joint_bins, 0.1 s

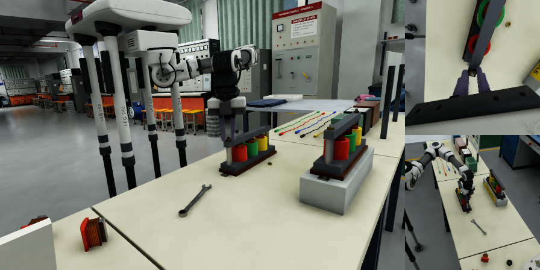R joints -53 99 92 124 84 84 -12, 633 -63 123, 0 0 -100, 85 53 0, 19. Torso joints 628. Base. Camera 1083 -609 312, -70 67 -25, 71 70 -7

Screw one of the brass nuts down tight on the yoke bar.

128 128 128 128 128 128 127 1 128 128 128 128
